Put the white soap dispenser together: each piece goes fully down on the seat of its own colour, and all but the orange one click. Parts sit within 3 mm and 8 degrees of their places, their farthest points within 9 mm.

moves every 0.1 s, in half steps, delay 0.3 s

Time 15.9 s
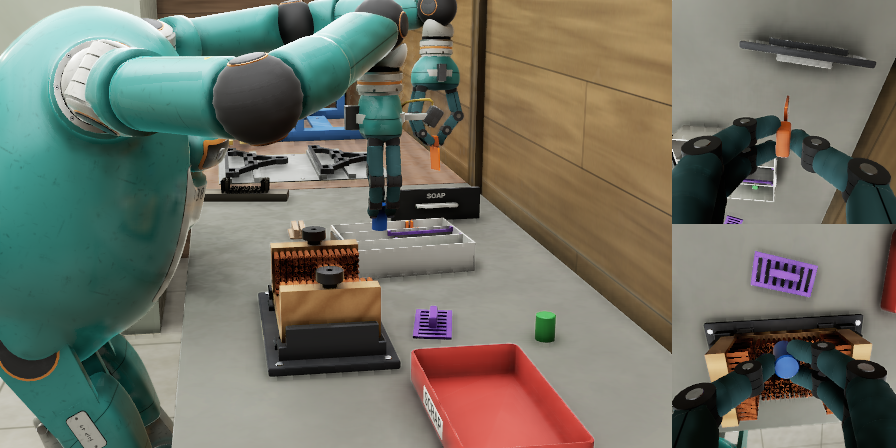C515 R513572559501600495518495402007t500487644i512510646m488511646e478528495 L543572684497599488598505521005t500511645i512489646m488489646e477521724

hold
hold
R507506527500484500500e520496521
R514510552500468500500e537498540
R517510562500464500500e542506547
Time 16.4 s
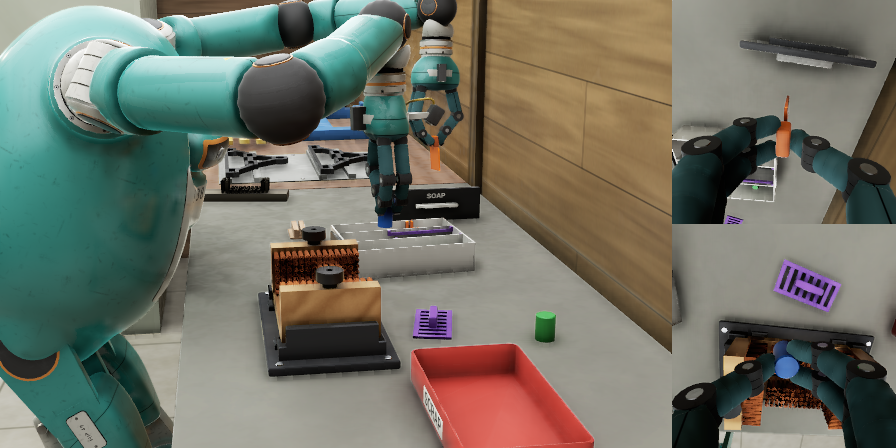C515 R514573565502600496531495405007t500487644i512510646m488511646e484529500 L543572684497599488598505521005t500511645i512489646m488489646e477521724

R518510559500464500500e538508548
R516514558500462500500e535498547
R516514558500462500500e531494548
R516514560500462500500e530504549
R516512560502462499500
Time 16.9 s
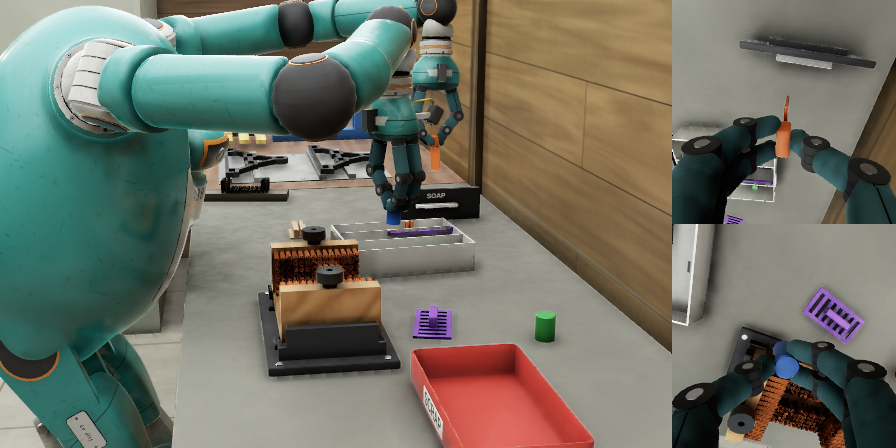C515 R518575579503600496557495418007t500487644i512510646m488511646e492529510 L543572684498599488598505521005t500511645i512489646m488489646e477521724

R516516558500464500500
R518514559500464500500
R516514560500462500500
R516514560502462499500
R516514560502464499500
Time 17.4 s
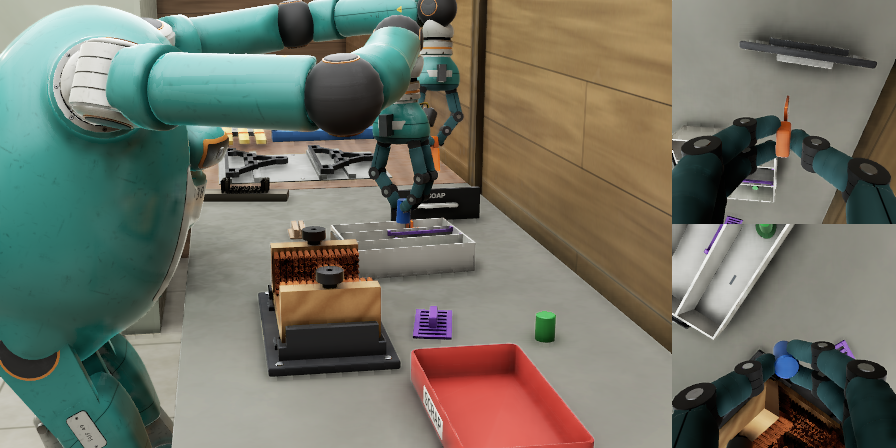C515 R523579595504600497582495443007t500487644i512510646m488511646e500531524 L543572684497599488598505521005t500511645i512489646m488489646e477521724

R516516558500464500500
R516516558500462500500
R516516560502462499500
R516518560502462499500
R516520558500464500500
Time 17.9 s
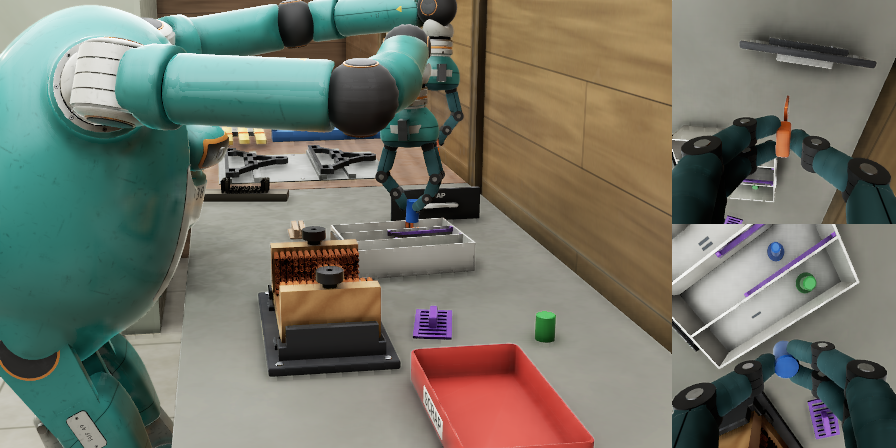C515 R527583612504600498597495475007t500487644i512510646m488511646e506533539 L543572684497599488598505521005t500511645i512489646m488489646e477521724

R516520558500464500500
R514520554502466499500
R512516542502472499500
R507512527499482498500
R502506512499492498500
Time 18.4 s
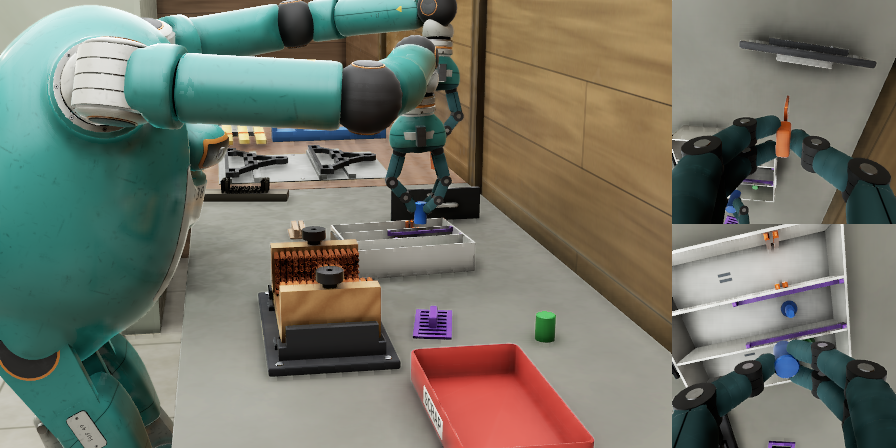C515 R531589628504600500599496510007t500487644i512510646m488511646e508535555 L543572684497599488598505521005t500511645i512489646m488489646e477521724

hold
hold
R503506501504500499500
R503512501506498498500
R503516501505498496500
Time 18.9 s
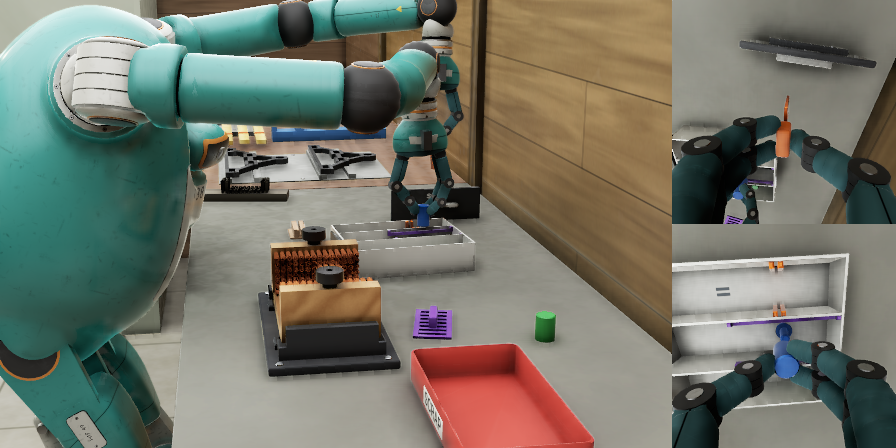C515 R533591633505600501597495522007t500487644i512510646m488511646e508536561 L543572684498599488598505521005t500511645i512489646m488489646e477521724

R502518499503500497500
R500518500
R500518500
R500520500
R500524500
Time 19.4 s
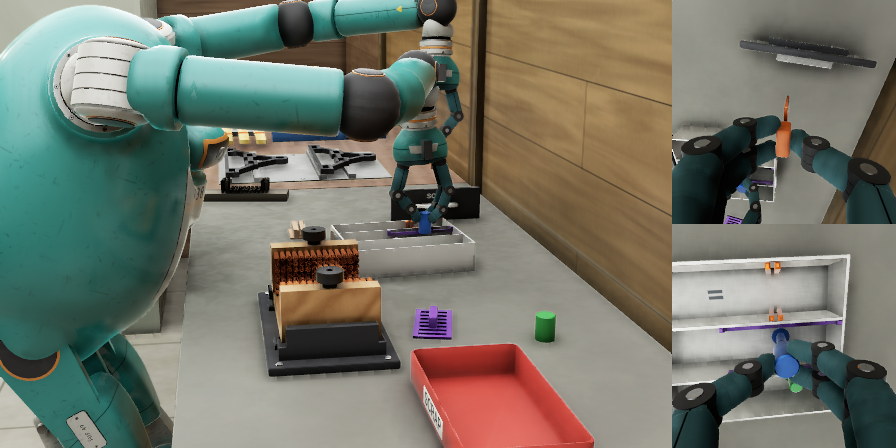C515 R533595634507600504597492522007t500487644i512510646m488511646e508538559 L543572684497599488598505521005t500511645i512489646m488489646e477521724

R500528500
R500530500
R500528500
R500524500
R500522500
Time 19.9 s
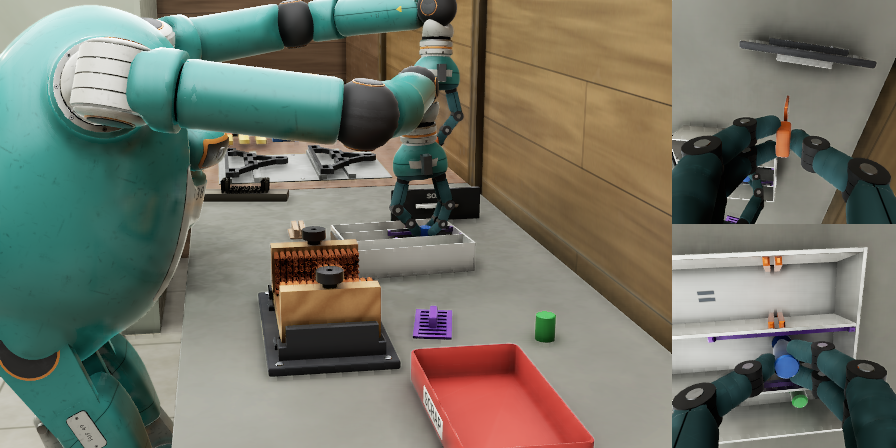C515 R533601634507600504597492522007t500487644i512510646m488511646e507542559 L543572684497599488598505521005t500511645i512489646m488489646e477521724

R500522500
R500528500
R500534500t500529483i500477488
R499534498
hold
